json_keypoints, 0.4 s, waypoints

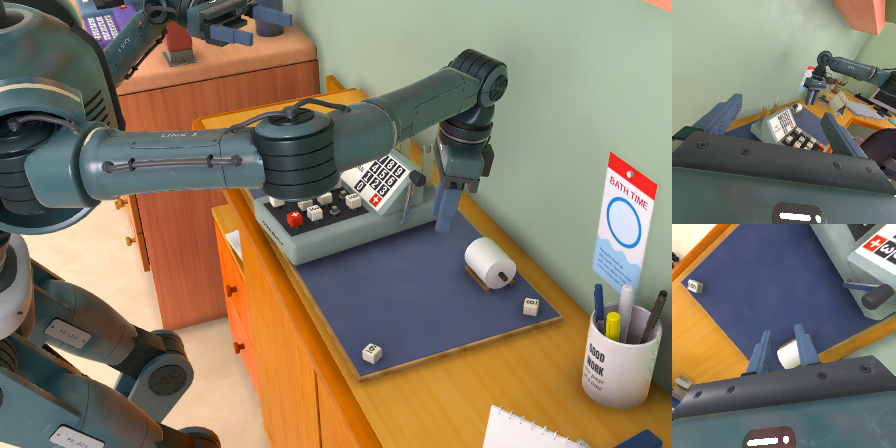R 560 -239 883, -18 6 -98, 31 95 0, 30. L 426 172 1039, 68 -73 -7, -73 -68 7, 110. Base. Camera 127 -1144 1524, 25 80 -55, 95 -32 -4
{"right": {"points": [581.6, -245.7, 1000.8, 552.4, -262.5, 883.0, 568.1, -215.0, 882.9]}, "left": {"points": [345.2, 260.2, 1047.4, 378.9, 128.0, 1043.8, 473.8, 216.3, 1034.3]}, "base": [0.0, 0.0, 0.000]}

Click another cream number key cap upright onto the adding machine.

{"right": {"points": [634.5, -340.7, 938.5, 629.0, -368.0, 819.2, 658.3, -327.5, 819.0]}, "left": {"points": [345.3, 260.2, 1047.3, 379.0, 128.0, 1043.6, 473.9, 216.4, 1034.2]}, "base": [-0.1, 0.0, 0.000]}
